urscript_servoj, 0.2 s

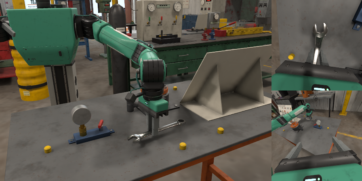R joints 67 48 -39 141 -103 73 34, 445 -82 336, 47 70 -53, 82 -58 -4, 110. L joints 65 42 -52 56 -117 95 -60, 729 486 34, 0 0 -100, -91 -41 0, 20. Torso joints 656. Base. Camera 1394 374 426, -94 8 -35, 9 100 -2
servoj([1.1779, 0.8363, -0.6803, 2.4666, -1.8035, 1.2682, 0.5883]) # right
rq_move(0) # right
servoj([1.1335, 0.7323, -0.9015, 0.9715, -2.0444, 1.6663, -1.0475]) # left
rq_move(209) # left
set_torso([0.656])
set_base([0.000, 0.000, 0.0000])

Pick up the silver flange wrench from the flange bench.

servoj([1.1759, 0.8373, -0.6805, 2.4679, -1.8050, 1.2672, 0.5882]) # right
servoj([1.1737, 0.7555, -0.8649, 1.0241, -2.0452, 1.7576, -1.0289]) # left
rq_move(255) # left
set_base([0.000, 0.000, -0.0001])
